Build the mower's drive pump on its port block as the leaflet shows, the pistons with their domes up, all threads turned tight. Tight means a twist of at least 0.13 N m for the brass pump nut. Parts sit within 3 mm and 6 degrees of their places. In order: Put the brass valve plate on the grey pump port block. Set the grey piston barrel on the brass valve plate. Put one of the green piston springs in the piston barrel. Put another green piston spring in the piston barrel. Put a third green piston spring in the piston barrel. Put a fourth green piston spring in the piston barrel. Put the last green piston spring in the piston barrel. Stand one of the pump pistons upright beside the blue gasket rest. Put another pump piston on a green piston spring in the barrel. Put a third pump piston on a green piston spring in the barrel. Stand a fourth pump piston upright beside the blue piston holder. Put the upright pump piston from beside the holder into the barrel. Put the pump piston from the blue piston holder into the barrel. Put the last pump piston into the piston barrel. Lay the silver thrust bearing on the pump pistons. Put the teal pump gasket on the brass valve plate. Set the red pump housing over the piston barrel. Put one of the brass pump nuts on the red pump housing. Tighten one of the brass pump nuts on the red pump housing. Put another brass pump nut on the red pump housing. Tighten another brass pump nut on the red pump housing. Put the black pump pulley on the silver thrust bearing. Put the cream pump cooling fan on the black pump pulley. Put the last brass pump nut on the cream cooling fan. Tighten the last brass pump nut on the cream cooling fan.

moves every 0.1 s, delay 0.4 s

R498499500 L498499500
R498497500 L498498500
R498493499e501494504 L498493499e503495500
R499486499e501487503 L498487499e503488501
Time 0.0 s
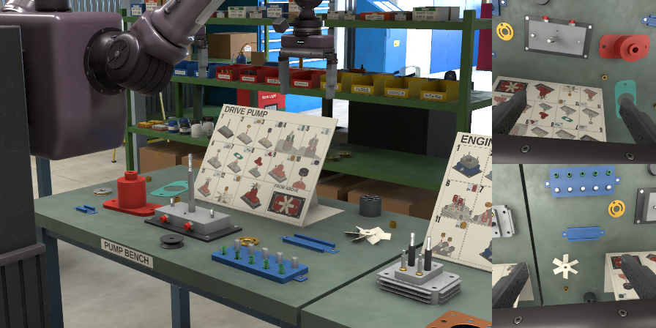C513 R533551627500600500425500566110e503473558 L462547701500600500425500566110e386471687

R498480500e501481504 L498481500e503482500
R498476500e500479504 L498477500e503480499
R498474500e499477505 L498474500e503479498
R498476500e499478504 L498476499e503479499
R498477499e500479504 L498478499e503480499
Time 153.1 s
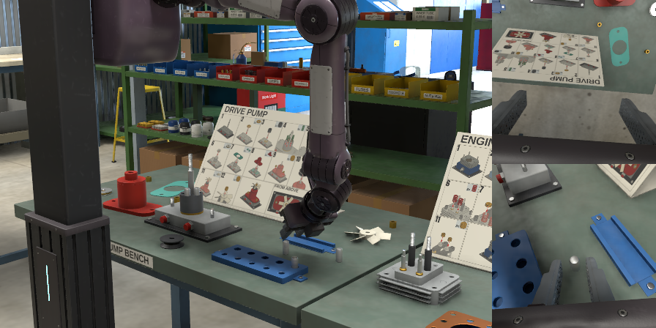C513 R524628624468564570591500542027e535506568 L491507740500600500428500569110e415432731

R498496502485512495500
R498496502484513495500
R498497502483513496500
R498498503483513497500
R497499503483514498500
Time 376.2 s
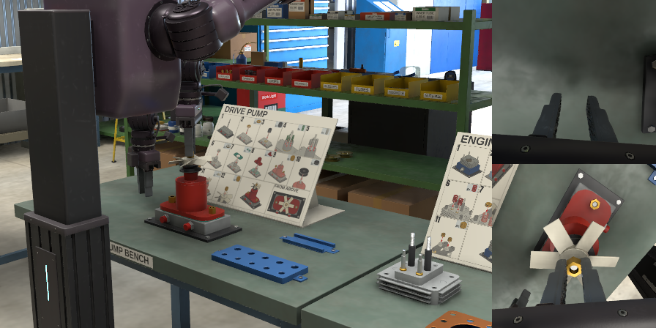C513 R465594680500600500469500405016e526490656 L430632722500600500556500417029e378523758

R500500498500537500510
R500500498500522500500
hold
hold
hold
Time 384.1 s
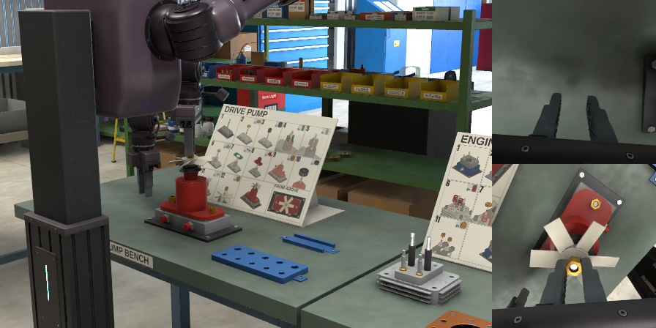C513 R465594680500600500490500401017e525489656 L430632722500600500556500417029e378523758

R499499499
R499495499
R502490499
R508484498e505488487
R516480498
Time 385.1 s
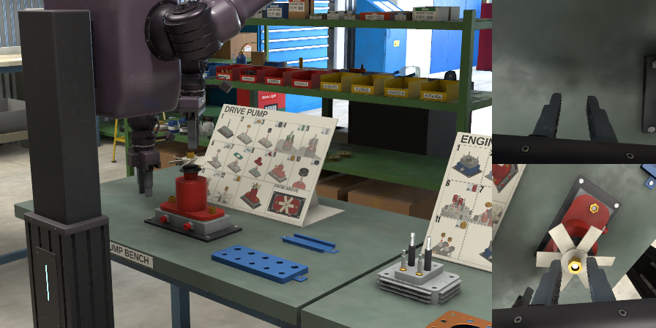C513 R470587680500600500489500401029e530483646 L430632722500600500556500417029e378523758

R534487497
R524490498
R515493498
hold
R502499499
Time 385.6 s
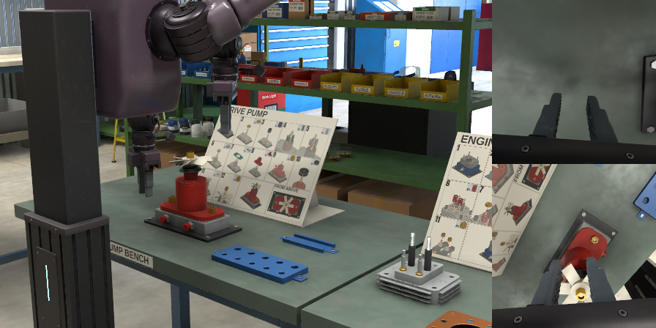C513 R492578678499600500489500401029e538479625 L431632722500600500556500417029e378523758

R500500499
hold
hold
hold
hold
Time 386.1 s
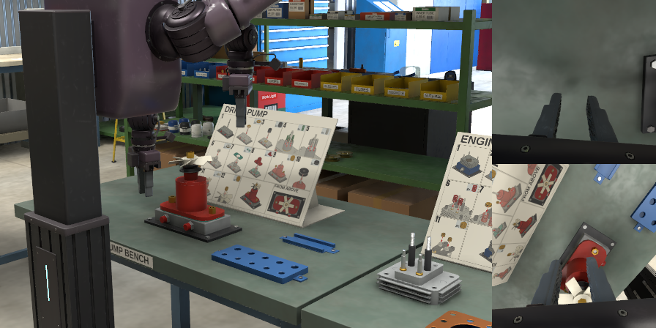C513 R498576678500600500489500401029e539479622 L430632722500600500556500417029e378523758

hold
hold
hold
hold
hold
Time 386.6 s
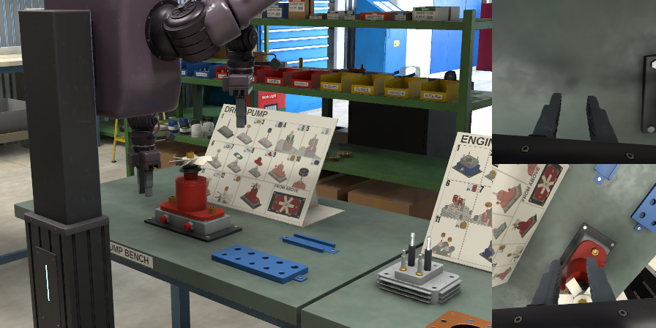C513 R498576678500600500489500401029e539479622 L430632722500600500556500417029e378523758

hold
hold
hold
hold
hold
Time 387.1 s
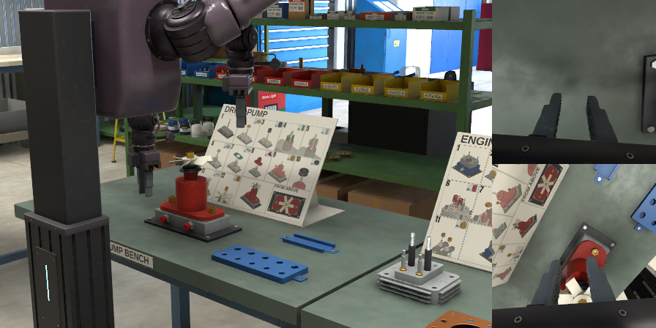C513 R498576678500600500489500401029e539479622 L430632722500600500556500417029e378523758

done
